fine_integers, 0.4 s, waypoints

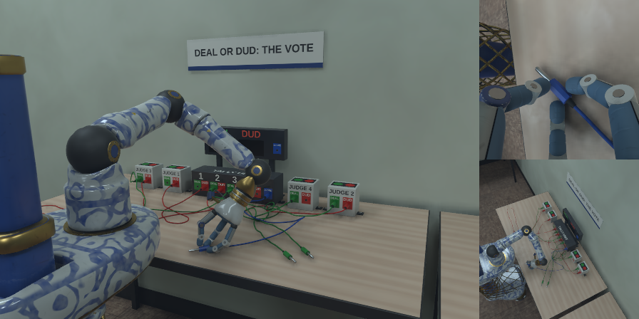R 315 -126 16, -45 44 -78, 55 -54 -63, 22, tips 0 -20 146, 17 7 145, -17 7 145. Base. Camera -575 -671 489, 88 43 -21, 44 -90 -2
31492,-12611,1625,-22966,-9642,3461,2160,0,-1974,14648,1714,690,14488,-1677,703,14486,0,0,0

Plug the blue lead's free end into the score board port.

31420,-12512,1343,-22951,-9635,3477,0,0,-974,14248,523,301,14029,-577,303,14086,19,1,3
